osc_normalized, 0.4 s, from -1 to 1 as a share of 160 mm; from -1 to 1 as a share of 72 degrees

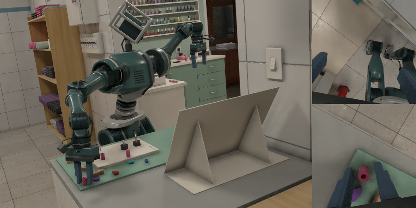R 390 -743 27, 4 -13 -99, -97 -25 0, 32. L 307 281 278, 0 0 -100, 0 -100 0, 110. Base. Camera 1291 -1471 529, -59 78 -22, 81 58 -11

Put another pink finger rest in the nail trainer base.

[0.001, 0.000, 0.001, 0.000, 0.000, 0.000, 1.00, 0.000, 0.000, 0.000, 0.000, 0.000, 0.000, -1.00, 0.000, 0.000, 0.000]
